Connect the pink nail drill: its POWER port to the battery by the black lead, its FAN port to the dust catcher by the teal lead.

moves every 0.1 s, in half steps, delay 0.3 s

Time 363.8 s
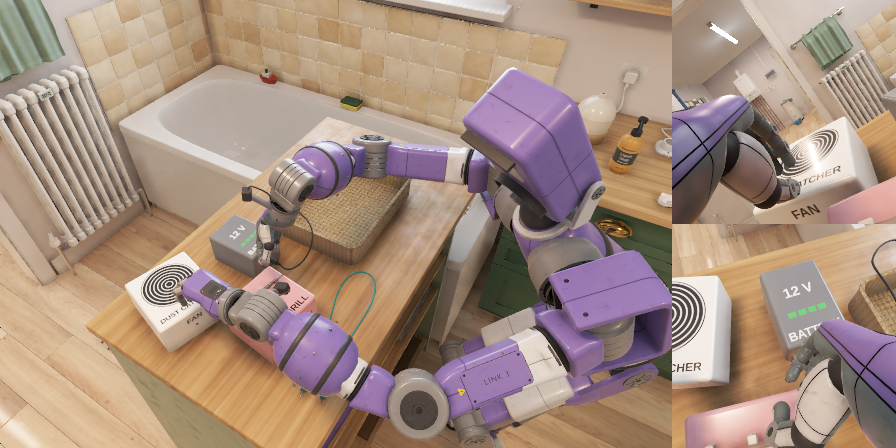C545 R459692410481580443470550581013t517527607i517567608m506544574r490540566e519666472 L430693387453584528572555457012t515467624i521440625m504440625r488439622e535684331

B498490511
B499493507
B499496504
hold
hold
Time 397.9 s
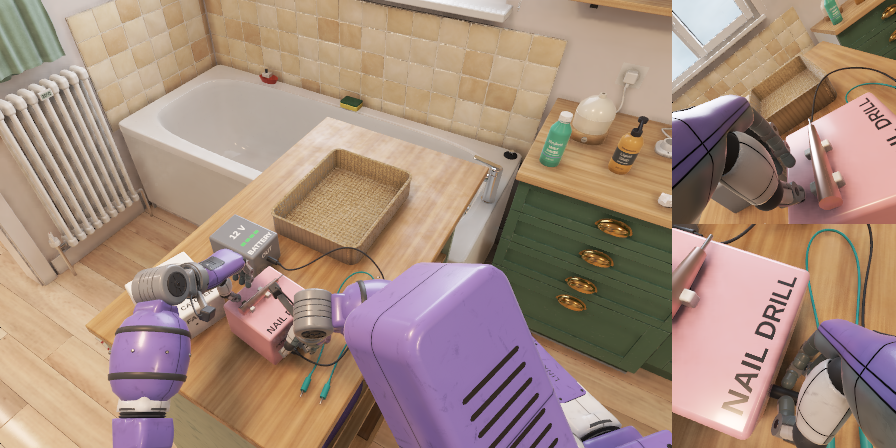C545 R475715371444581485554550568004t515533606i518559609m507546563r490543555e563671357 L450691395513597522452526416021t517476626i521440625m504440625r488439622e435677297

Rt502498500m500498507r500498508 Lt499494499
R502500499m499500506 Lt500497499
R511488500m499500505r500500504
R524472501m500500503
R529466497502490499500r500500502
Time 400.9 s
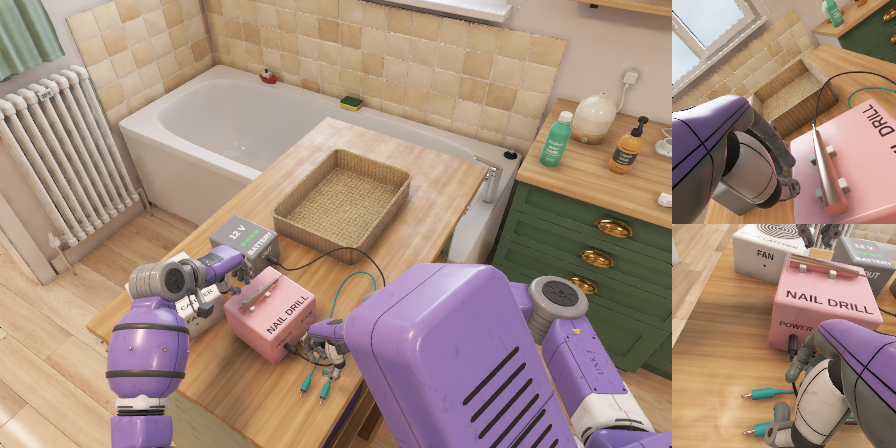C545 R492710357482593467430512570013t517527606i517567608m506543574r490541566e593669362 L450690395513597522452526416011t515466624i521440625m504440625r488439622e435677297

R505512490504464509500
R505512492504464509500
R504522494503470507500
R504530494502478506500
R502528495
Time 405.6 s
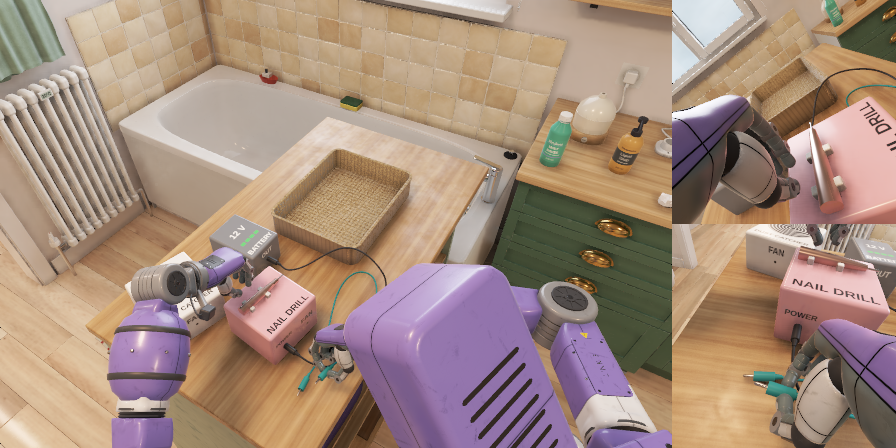C545 R495712357480592466433513573001t517535606i519556608m507545562r490544555e596670362 L451692395513597522452526416011t515466624i521440625m504440625r488439622e435677297

R505482518492538495500
R505486519490538495500
R506490521490540495500
R507496523490538497500
R505502524490538497500e492492501
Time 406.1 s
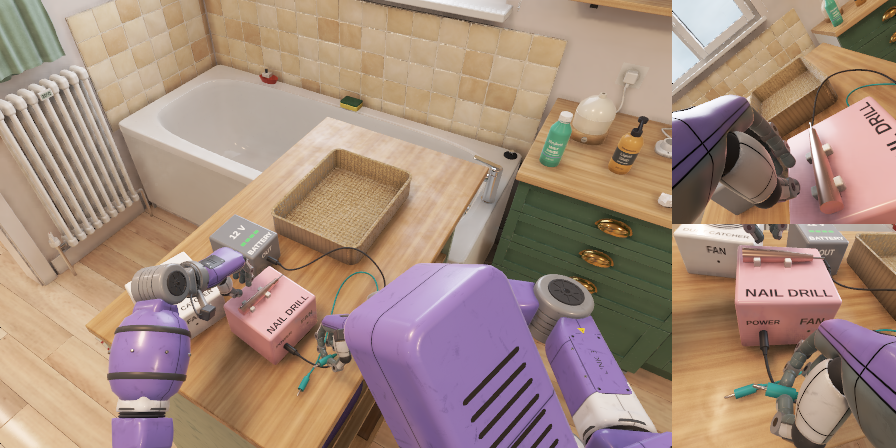C545 R495707361473590466463523590001t516535607i520556608m507545562r490544555e593667362 L451692395513597522452526416011t515466624i521440625m504440625r488439622e435677297

R505506524489538498500
R504510522489538500500
R506514521489540500500
R505516519491538499500
R505520518492538501500
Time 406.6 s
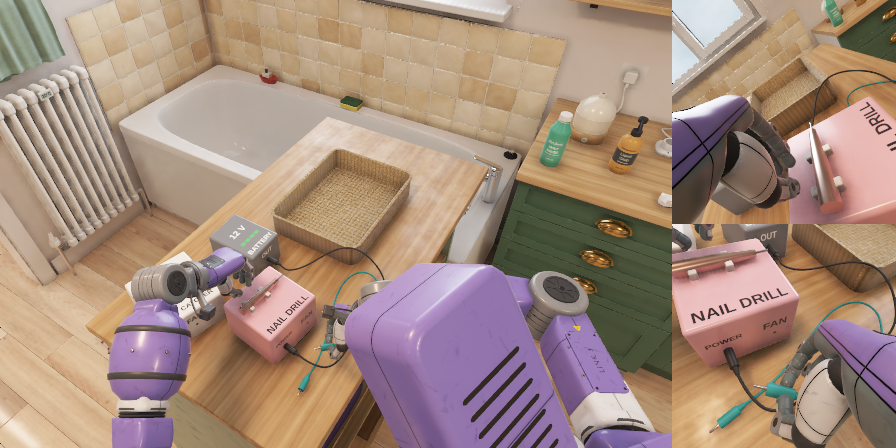C545 R496706368463588468496533594001t516535607i519556608m507545562r490544555e590666362 L451692395513597522452526416011t515466624i521440625m504440625r488439622e435677297

R503522514490538502500
R503522514491538504500
R501520515491538504500e489512498
R499522513491538504500e489510498
R493520516491538505500e484510498
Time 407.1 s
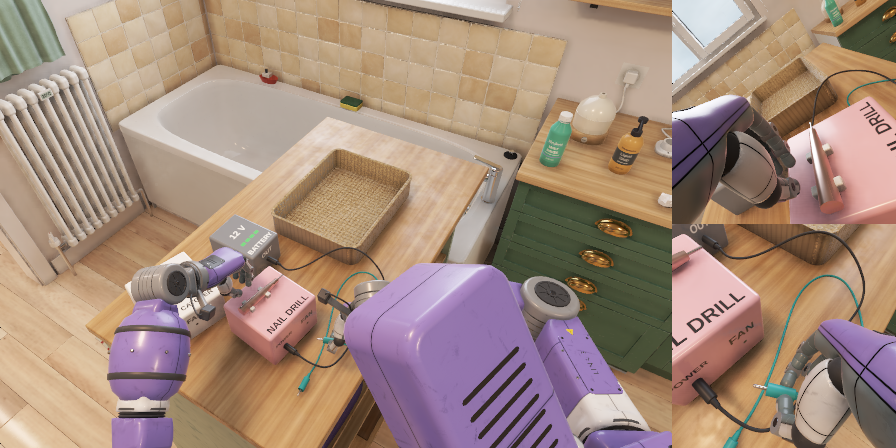C545 R497711372453585475528541587001t516535607i519556608m507545562r490544555e587670362 L451692395513597522452526416011t515466624i521440625m504440625r488439622e435677297

R486518518493534505500
R480514521495526504500
R477508519
R480502516
R488500509500500500500
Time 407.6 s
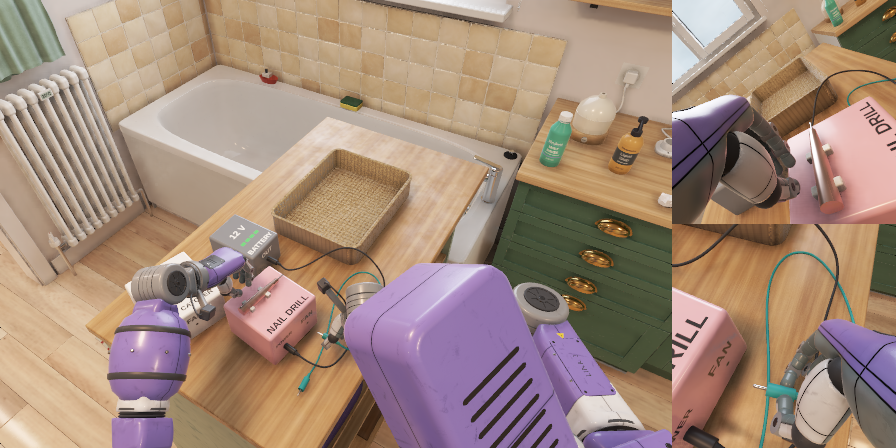C545 R495716377443581486552549570001t516535607i519556608m507545562r490544555e583673361 L451692395513597522452526416011t515466624i521440625m504440625r488439622e435677297

hold
hold
R499500509 L500510500
R498502516 L500520500
R497502514 L500522500
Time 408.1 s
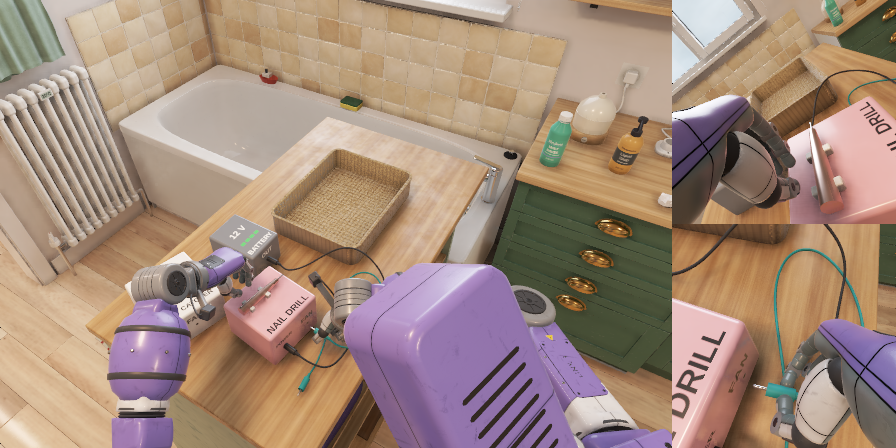C545 R491717380442580487554550568001t516535607i519556608m507545562r490544555e580673361 L451692395513597522452526416011t515466624i521440625m504440625r488439622e435677297

R494500507 L498516501
R493500505 L500514500
R493500505 L501518502
R491500505 L501518502t499502501
R490498506
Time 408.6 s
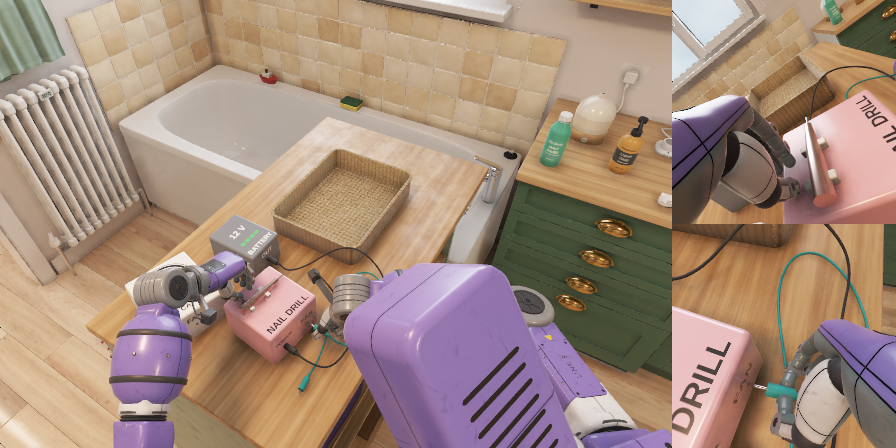C545 R490717382442581487554550568001t516535607i519556608m507545562r490544555e578673360 L451695395513597522452526416010t515465624i521440625m504440625r488439622e435679296

R491500505 Lt499503501
R495500504t501511494i501490494m500500501 Lt499504501
Rt502512493i502488493 Lt500505501
Rt502514492i503487492
Rt503517491i504484490
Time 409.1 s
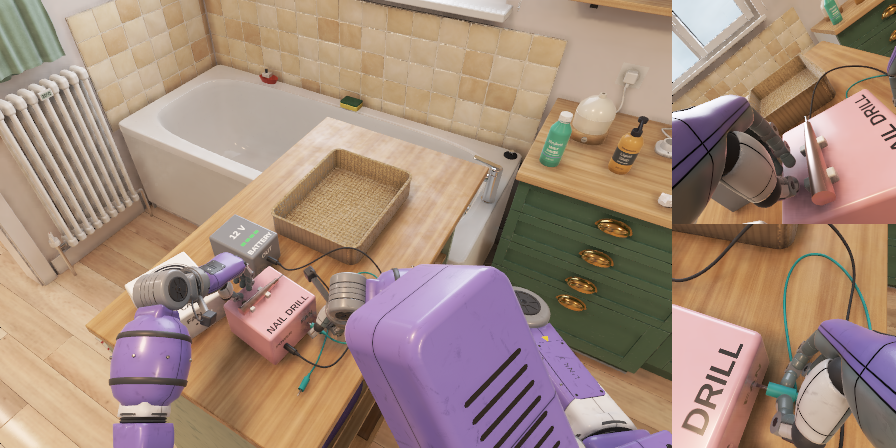C545 R489717383442581487554550568001t517535606i519556608m507545562r490544555e577673360 L451695395513597523452526416009t515464624i521440625m504440625r488439622e435679296

R494500502t503519489i504483488 Lt499506502
R491498504i504482487
R486498508
R481498512 L503518501t500506502
R479498512 Lt500507502
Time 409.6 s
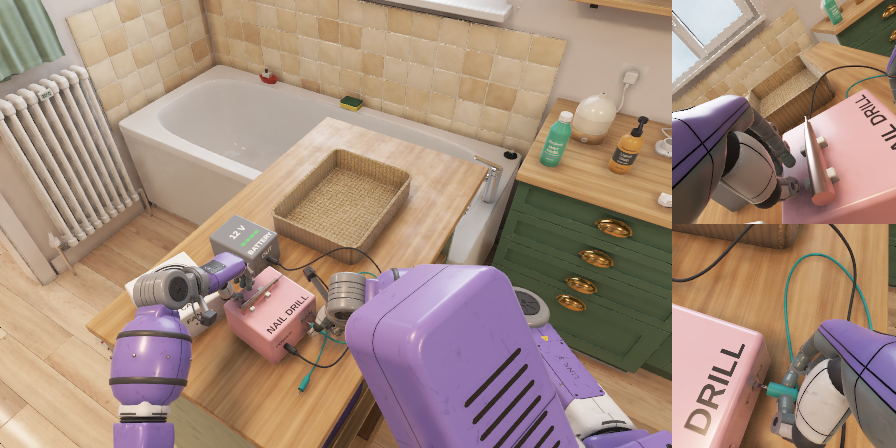C545 R488717383442581487554550568000t516535606i519556608m507545563r490544555e576673360 L451695395513597523452526416010t515465624i521440625m504440625r488439622e435679296

R478494515501500502500 L504520500
L503520501
R484496508 Lt503507501
Lt504507501
R491500504 Lt505508502
